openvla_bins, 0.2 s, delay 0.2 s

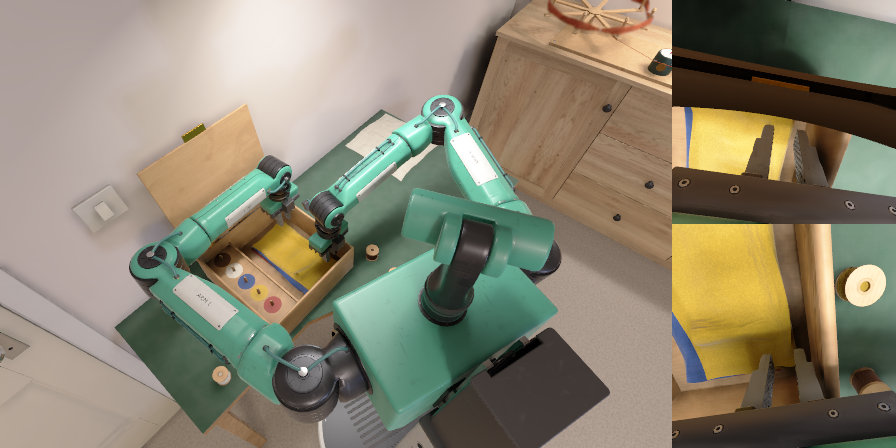R -18 87 1112, 1 59 81, 65 -62 44, 22. L -160 -16 1183, 1 58 81, 66 -62 43, 22. Base. Camera 1019, -2 -58 -82

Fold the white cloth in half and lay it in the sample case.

126 115 107 129 128 128 55 125 116 105 128 128 128 55 128 128 128
